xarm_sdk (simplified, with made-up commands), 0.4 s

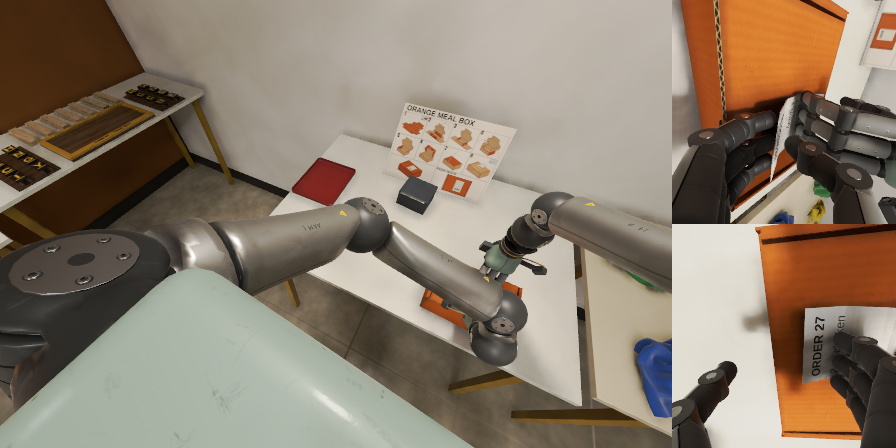R 640 -160 102, 9 1 -100, -100 -4 -9, 91, tips 0 -55 145, 23 53 147, 0 54 147, -23 53 147. L 526 -170 116, 71 -7 -70, 70 7 71, 7, tips 0 10 143, 23 -16 146, 0 -15 144, -23 -17 146. Base. Head 32 53. Camera 119 37 786, 51 32 -80, 52 -85 0
right.set_servo_cartesian([640.2, -159.8, 102.2, -174.9, 0.3, -87.9])
right.set_gripper_position(611)
right.move_thumb(0.0, -54.7, 145.0)
right.move_index(23.0, 53.2, 146.6)
right.move_middle(0.0, 53.6, 146.8)
right.move_ring(-23.0, 53.0, 146.7)
left.set_servo_cartesian([526.2, -169.9, 116.0, 134.8, 5.8, 90.2])
left.set_gripper_position(46)
left.move_thumb(0.0, 9.7, 143.4)
left.move_index(23.0, -16.1, 146.2)
left.move_middle(0.0, -14.9, 143.9)
left.move_ring(-23.0, -16.8, 146.5)
base.move(0.0, 0.0, 0.0)
head.move(31.6, 52.7)

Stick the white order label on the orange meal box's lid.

right.set_servo_cartesian([638.8, -159.9, 97.1, -174.1, 0.1, -87.9])
right.set_gripper_position(620)
right.move_thumb(0.0, -54.3, 145.0)
right.move_index(23.0, 53.2, 147.1)
right.move_middle(0.0, 54.8, 147.4)
right.move_ring(-23.0, 58.6, 146.2)
left.set_servo_cartesian([515.3, -169.1, 117.7, 135.7, 7.8, 90.3])
left.set_gripper_position(34)
left.move_index(23.0, -16.0, 146.3)
left.move_middle(0.0, -12.8, 142.8)
left.move_ring(-23.0, -17.2, 146.5)
base.move(0.0, -0.1, 0.0)
